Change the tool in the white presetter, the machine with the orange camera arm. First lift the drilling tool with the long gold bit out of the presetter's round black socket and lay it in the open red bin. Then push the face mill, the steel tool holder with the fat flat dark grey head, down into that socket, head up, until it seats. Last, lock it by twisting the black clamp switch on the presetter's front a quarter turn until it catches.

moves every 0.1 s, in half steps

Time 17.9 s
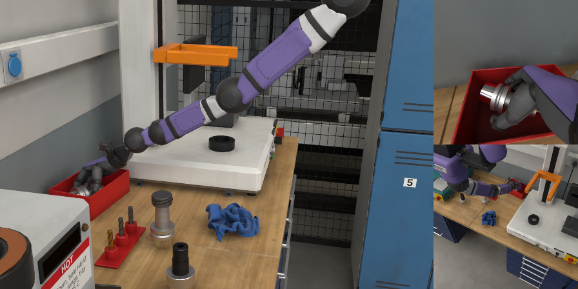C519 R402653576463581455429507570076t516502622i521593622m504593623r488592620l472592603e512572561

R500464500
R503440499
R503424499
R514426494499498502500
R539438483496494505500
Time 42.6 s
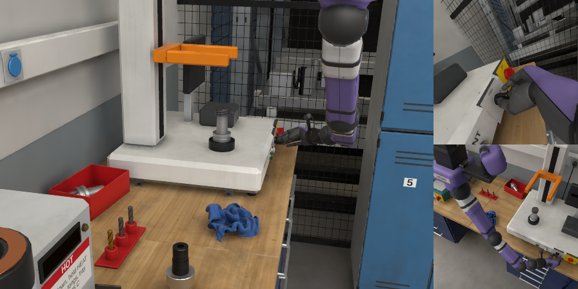C519 R567647701413542526528499596012t517538622i521572623m504559622r487572620l472573608e594594593

Rt503525489
Rm500486494
Rt500519491m500485493
Rt497514493m500486493
hold
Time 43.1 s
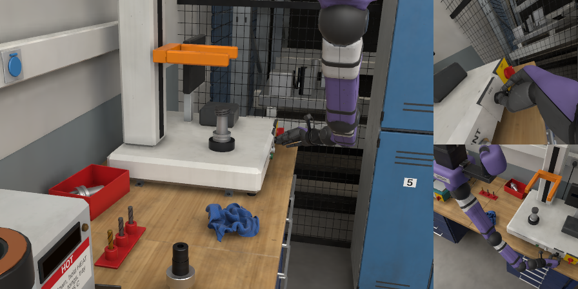C519 R566647700413542525528500596005t521546620i521572623m503558623r487572620l472573608e594594593

hold
hold
hold
R500498506491502501500
R500498506482504505500
R501498509472508510500
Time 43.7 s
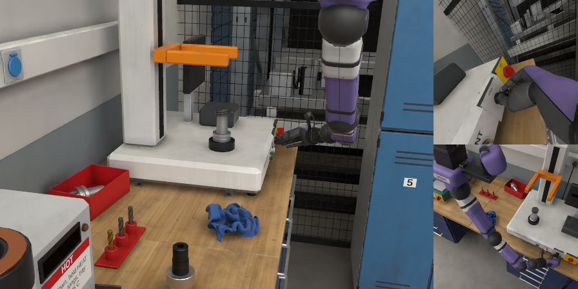C519 R566647701412541523529508595005t520546620i521572623m503558623r487572620l472573608e594594593

R501500509467510513500
R501500509464510514500
R501500509462510513500
R502502507464512516500
R502502507464516516500
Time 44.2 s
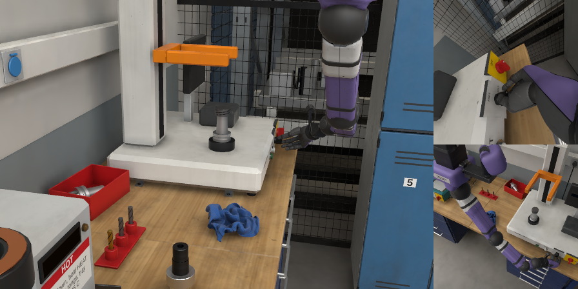C519 R567647701408535519533540585005t520545621i521572623m503557623r487572620l472573608e595592595

R503502505466518517500
R503502505466518515500
R503504505467518517500
R503504503467518519500
R503504503468518522500
